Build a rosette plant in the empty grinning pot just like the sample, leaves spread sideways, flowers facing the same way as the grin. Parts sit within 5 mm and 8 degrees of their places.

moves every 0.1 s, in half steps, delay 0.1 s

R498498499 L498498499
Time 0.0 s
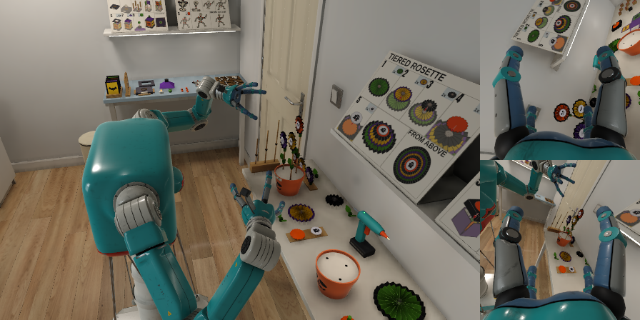C531 R514638433502507600593536495126t500427623i572500623m500572623r428500623e474695370 L516617547587507452451520415126t500573623i573500623m500427623r427500623e450666617

L495500508502500504500
L488502523506498509500
L477508547511496516500
L467516569515496521500
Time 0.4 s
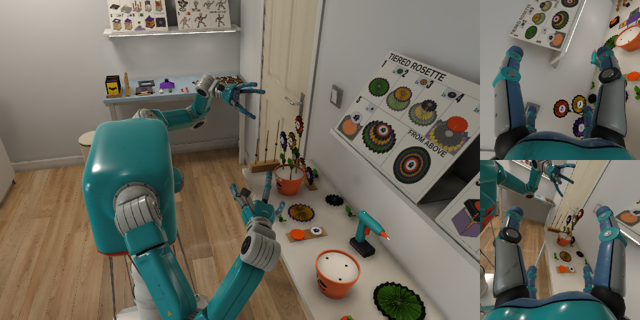C531 R514639433502507600593536495126t500427623i572500623m500572623r428500623e473695370 L514618552587515453451520415126t500573623i573500623m500427623r427500623e446663621

L459522583516494522500
L456522588518490521500e424486537
L453522589517488518500
L453524589517486518500
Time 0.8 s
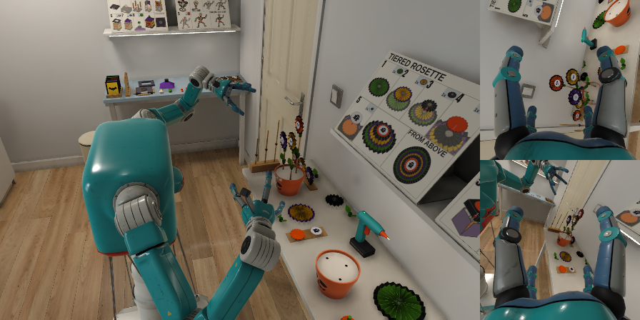C531 R514639433502507600593536495126t500427623i572500623m500572623r428500623e473695370 L505624571586534462453524415126t500573623i573500623m500427623r427500623e429660629

L452524586518484516500
L449524586516480515500
L449524586516478512500
L449524584516478512500e444516502
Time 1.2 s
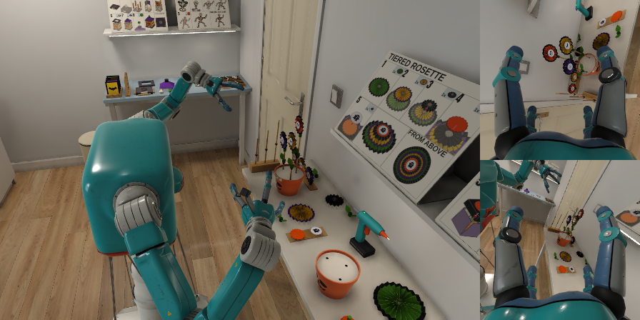C531 R514638433502507600593536495126t500427623i572500623m500572623r428500623e474695370 L494630590586547479462529412126t500573623i573500623m500427623r427500623e413660632

L449524584516476512500
L449524584516474512500
L446524584517472511500
L443522582517472511500
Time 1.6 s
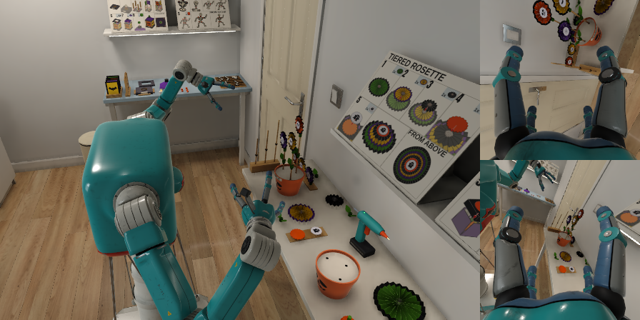C531 R514638433502507600593536495126t500427623i572500623m500572623r428500623e473695370 L484635606584554497474536411126t500573623i573500623m500427623r427500623e405663632

L443524582516472512500
L444524580514470511500e444512490
L444522580515470510500e438506489
L441520581516470512500e427498489
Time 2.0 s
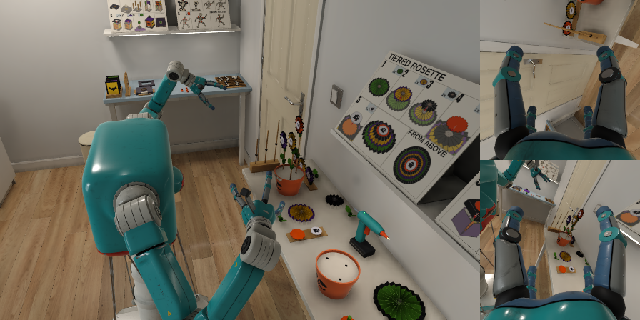C531 R514638433502507600593536495126t500427623i572500623m500572623r428500623e473695370 L471642627576560524491546412126t500573623i573500623m500427623r427500623e390667629

L439522580516470512500e436496485
L440520578515470514500e448504485
L440522578513470513500e449498484
L439520580512468515500e446490484
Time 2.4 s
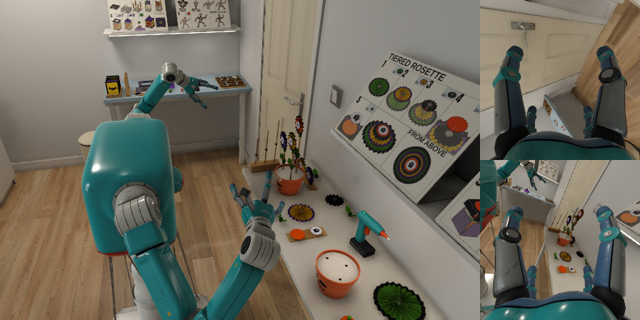C531 R514638433502507600593536495126t500427623i572500623m500572623r428500623e473695370 L457647645562563546505555417126t500573623i573500623m500427623r427500623e377667626

L438520579512470515500e458494485
L439518577511472516500
L439520577508472517500
L438518579508472517500
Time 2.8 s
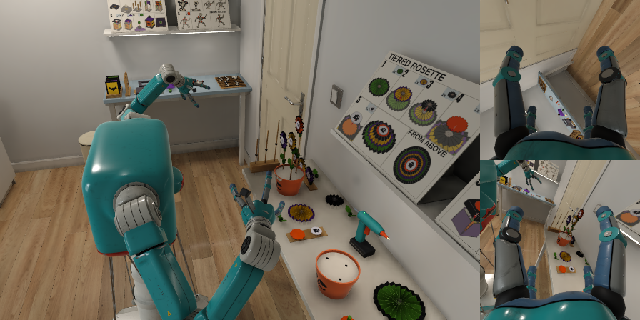C531 R514638433502507600593536495126t500427623i572500623m500572623r428500623e474695370 L446651660546565560514562423126t500573623i573500623m500427623r427500623e371667624

L436518578508474517500
L436518578505478518500
L441518577504480517500
L446516573505484515500
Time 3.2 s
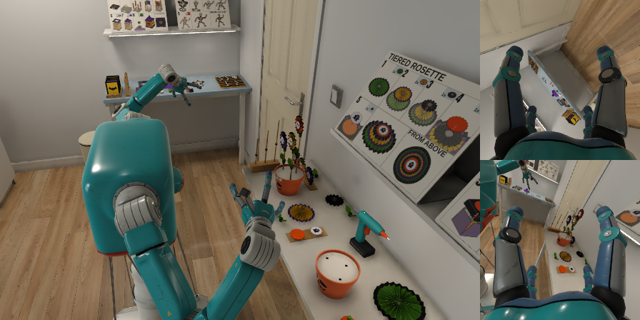C531 R513638433502507600593536495126t500427623i572500623m500572623r428500623e474695370 L430656679523567570520568429126t500573623i573500623m500427623r427500623e365665622

L456512557503488509500
L469508542501492506500
L481504526
hold
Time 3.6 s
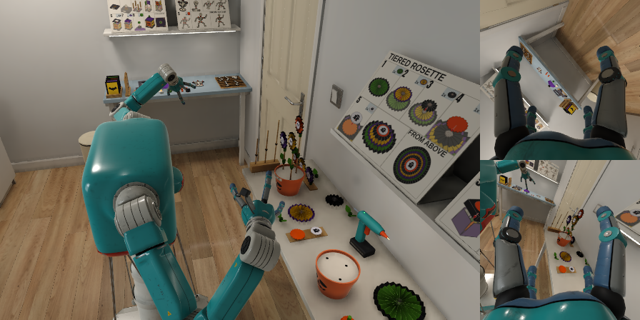C531 R513638433502507600593536495126t500427623i572500623m500572623r428500623e474695370 L423658689515567572520570431126t500573623i573500623m500427623r427500623e363663621

L497498501502500501500
hold
hold
R499494502 L500496500
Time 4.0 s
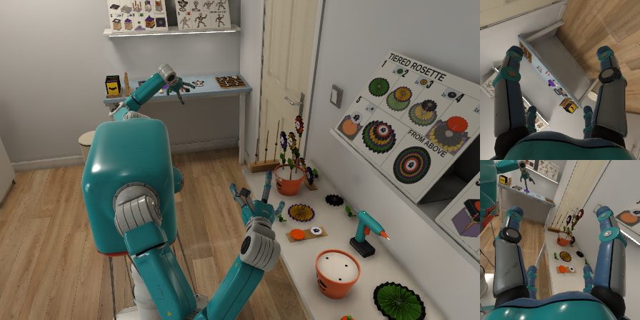C531 R514638433502507600593536495126t500427623i572500623m500572623r428500623e474695370 L422658689515567573520570432126t500573623i573500623m500427623r427500623e363663621

R500484500e499488502 L500486500e494480498
R498474499e499476502 L500472500e488456497
R498464499e497466501 L498462499e485442497
R498454499e500460500 L498456499e487440499
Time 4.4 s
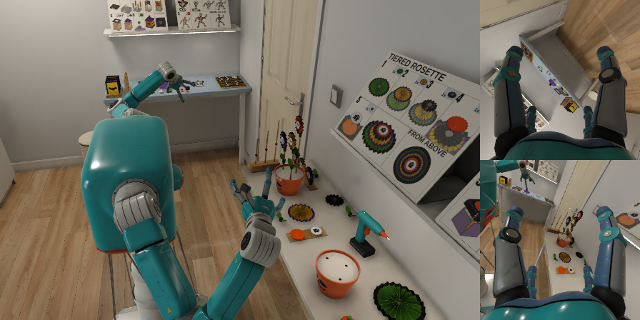C531 R513634433502507600593536495126t500427623i572500623m500572623r428500623e474690370 L422654689515567573520570432126t500573623i573500623m500427623r427500623e361656621

R500444500e506450499 L500446500e491436499
R500448500e504452500 L500448500e493440500
R499452502e500456500 L498452499e494446498
R497456501e497460501 L498456499e494450498
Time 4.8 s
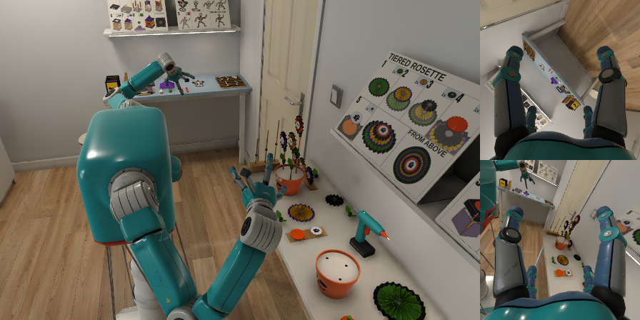C531 R514624433502508600593536495126t500427623i572500623m500572623r428500623e475682369 L422644689515567573520570432126t500573623i573500623m500427623r427500623e360645621

R498456499e499460502 L500456500e496450500
R500460500e498462503 L500458500e496452500
R500460500e497460501 L500460500e496452500
R500456500e498458499 L500458500e496452500
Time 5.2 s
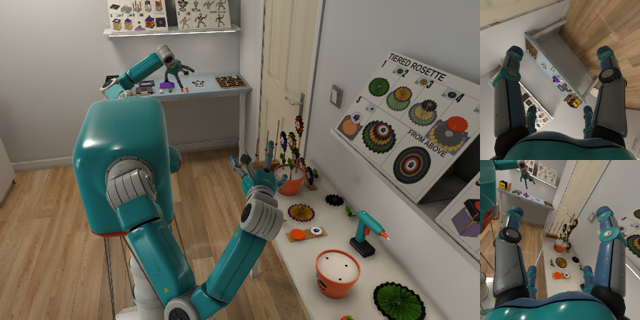C531 R513614433502507600593536495126t500427623i572500623m500572623r428500623e474671370 L423634689515567573520570432126t500573623i573500623m500427623r427500623e358632620

R500456500e500458500 L498456499e496454500
R500456500e499460502 L498456499e497454498
R500454500e499458502 L500454500e498452499
R498454499e497458501 L500454500e498450499
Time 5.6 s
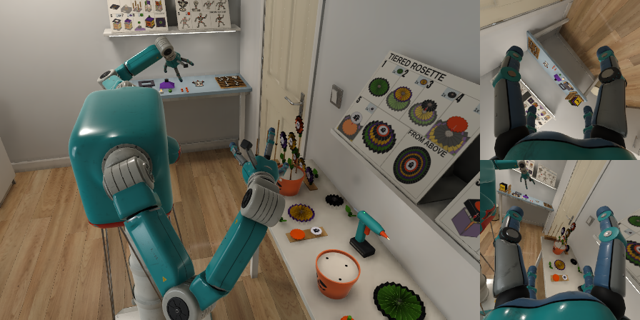C531 R514606433502507600593536495126t500427623i572500623m500572623r428500623e474664370 L422626689515567573520570432126t500573623i573500623m500427623r427500623e358624620

R498456499e498458499 L500456500e496450500
R498460499e497460501 L500458500e497454498
R500460500e497460501 L498460499e497454498
R500462500e494462501 L500462500e495454497
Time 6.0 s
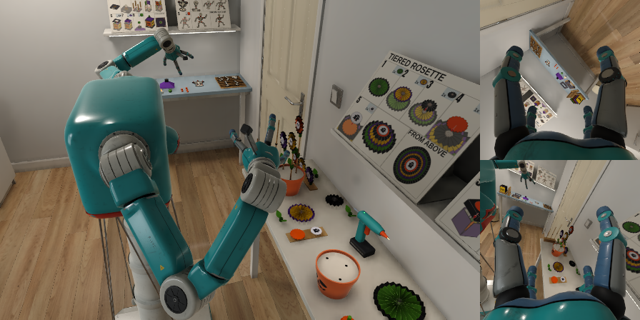C531 R513596433502507600593536495126t500427623i572500623m500572623r428500623e474652370 L422616689515567573520570432126t500573623i573500623m500427623r427500623e357611620

R500472500e493470503 L500472500e495462497
R500484500e496486502 L498484499e497478498
Le498492499
hold
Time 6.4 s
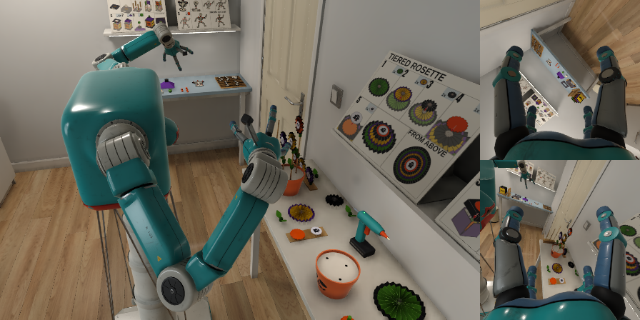C531 R514592433502507600593536495126t500427623i572500623m500572623r428500623e473648370 L422613689515567573520570432126t500573623i573500623m500427623r427500623e356606620

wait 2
B500500497
B500500489
B500500476
R497498498 L502498501 B500500462
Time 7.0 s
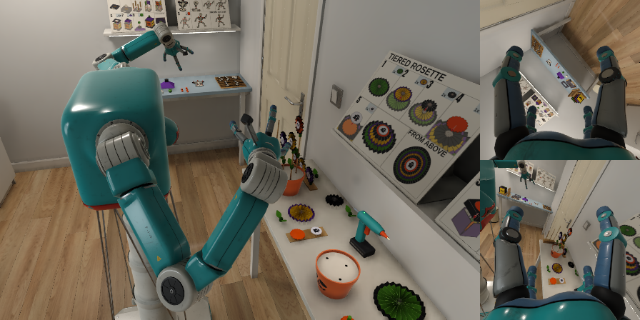C531 R513592432504507600593536494126t500427623i572500623m500572623r428500623e470648369 L426612689516567573519570431126t500573623i573500623m500427623r427500623e360606621

L503498499 B500499450
B500499440
R501498498 L503496499 B500498433
B500497426
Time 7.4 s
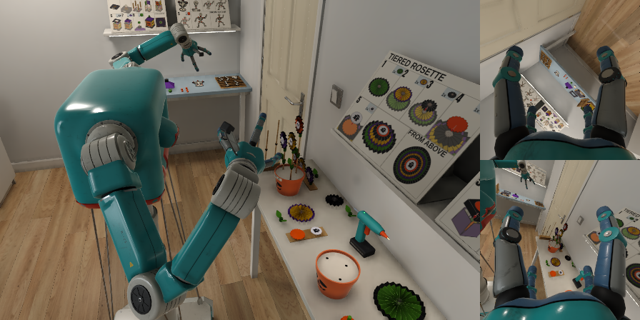C531 R504592418518507598591536481126t500427623i572500623m500572623r428500623e450648362 L455612686526567570509570429126t500573623i573500623m500427623r427500623e382606629

L500498500 B500496421
B500494419
R498498499 L501498498 B500493419
B500492421
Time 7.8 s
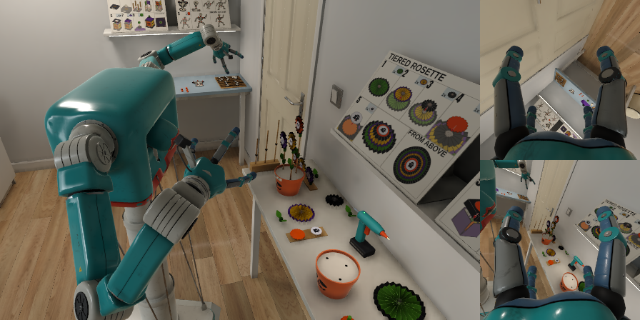C531 R490592403536507593586536464126t500427623i572500623m500572623r428500623e430648358 L493612675539567563495570429126t500573623i573500623m500427623r427500623e406605633

L500498500 B500490427
B501489434
L497496501 B501487442
B502486452
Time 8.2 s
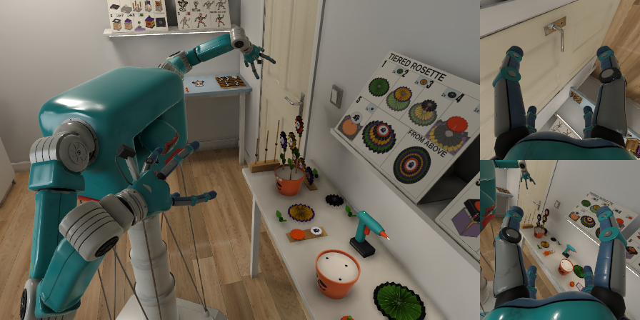C531 R471592390555507584577536447126t500427623i572500623m500572623r428500623e403648359 L530612656551567554481570431126t500573623i573500623m500427623r427500623e437605632

R502498501 B502486464
L499498502 B502485479
B503484492
R501496503 L495498504 B510484502
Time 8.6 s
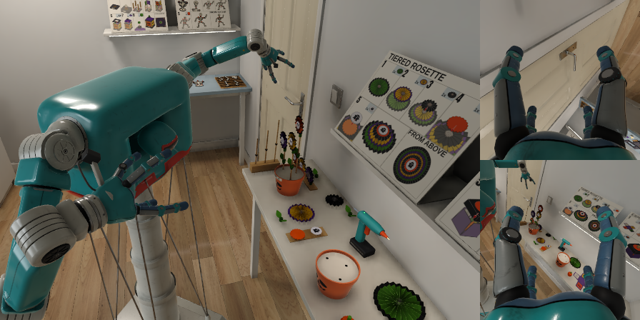C531 R461592385564507577570536439126t500427623i572500623m500572623r428500623e390648361 L549612642557567548473570434126t500573623i573500623m500427623r427500623e454606629

B522484513
B536486532
L509500497 B547487544
L507502500 B555489552
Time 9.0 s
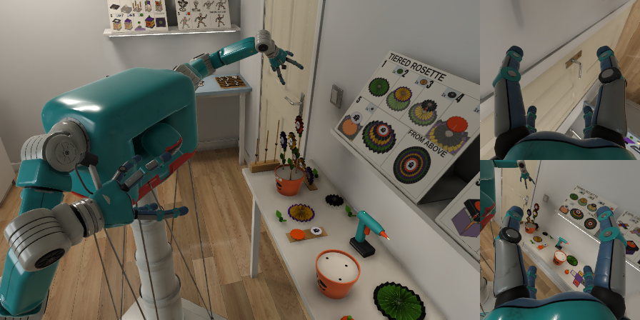C531 R465592381565507575569536437126t500427623i572500623m500572623r428500623e395648357 L558612636558567547472570434126t500573623i573500623m500427623r427500623e464606624

B560490555
B561492557
L500498500 B558494555
B554495553
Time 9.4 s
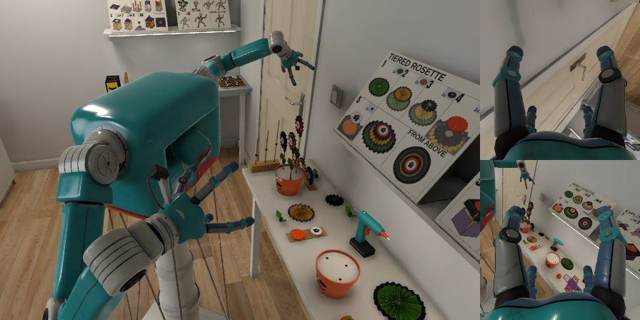C531 R499592373559507581574536443126t500427623i572500623m500572623r428500623e434648343 L571612635554567551477570433126t500573623i573500623m500427623r427500623e478606615

B545496549
B532497543
B518498534
L490496505
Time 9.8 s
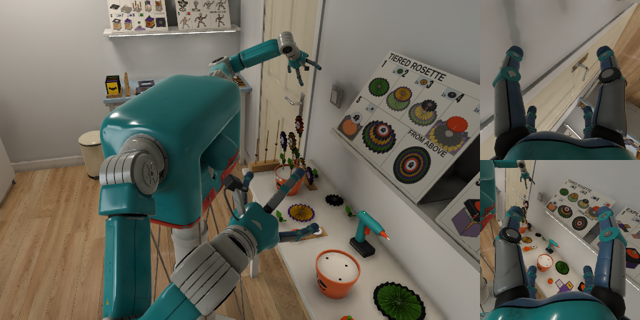C531 R521593370553507584577537448126t500427623i572500623m500572623r428500623e452648338 L575613637550567555481570431126t500573623i573500623m500427623r427500623e481606612

hold
L504498498
hold
R500498500
